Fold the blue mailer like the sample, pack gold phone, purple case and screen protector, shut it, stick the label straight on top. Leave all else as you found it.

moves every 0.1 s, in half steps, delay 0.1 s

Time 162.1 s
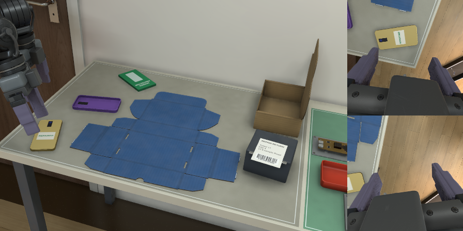C534 R422637438531593482517476404094e352569375 L405640478510599498476500403094e355565555

R476532477495472515500 L438528426499496496500
R478530478499472518500 L438528426497496495500
R478528476500472520500 L438530426497496495500
R478526476502474523500 L438528428499498496500
R480522474506476525500 L444524431499498496500
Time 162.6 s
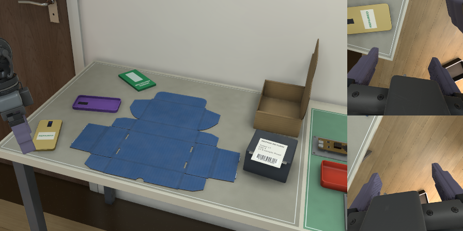C534 R416645432519597488546480413094e343572378 L388648458515599497480500402094e377571543

R482518476507476526500 L457520447
R482516474508476524500 L471512468
R484514477510476524500 L486506487500500500500
R486510477510478524500
R489508482509484520500
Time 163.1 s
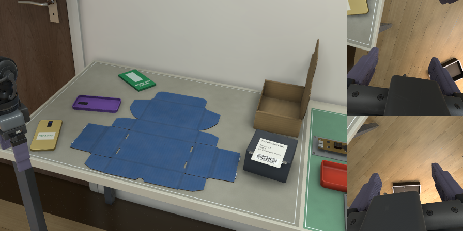C534 R411650425497600498567500426094e337575393 L379652447517599497481500402094e378573534

R492506488506490513500 L500498500
R495502493503494507500
hold
hold
hold
